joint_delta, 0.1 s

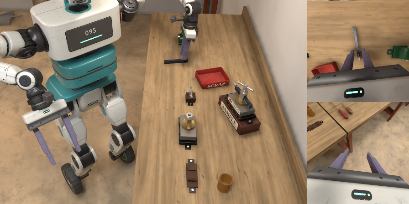R joints -30 118 34 121 -99 55 56, 519 -318 174, 59 0 -81, 0 -100 0, 75. L joints 57 122 -72 128 -77 73 -116, 200 472 45, -5 -9 -99, -85 53 0, 30. Torso joints 347. Base. Camera 1167 -468 979, -57 44 -69, 61 80 1

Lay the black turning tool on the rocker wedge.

L491489480500482476508500 B500500500
